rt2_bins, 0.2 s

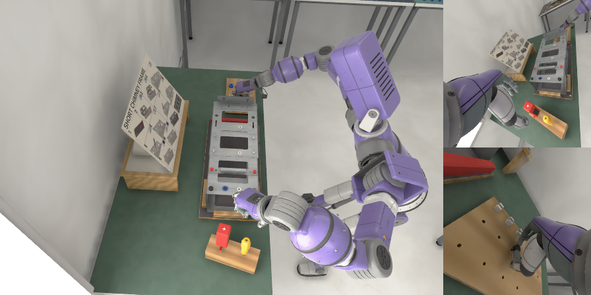R 513 -548 10, 6 -38 -92, 100 0 7, 5, tips 18 32 106, 18 60 108, 6 44 65, -10 42 58. L 498 353 393, 0 0 -100, -68 73 0, 60, tips 15 -9 124, 24 -84 125, 6 -84 125, -10 -40 66. Base. Camera 580 769 1211, 1 -62 -78, -100 -5 3

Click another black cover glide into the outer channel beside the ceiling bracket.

0 130 135 144 128 128 130 253 128 128 128 128 128 128 128 128 128 128 128 128 128 128 128 128 128 128 95 128 128 128 128 128 128 128 128 128 128 128 128 128 128 128
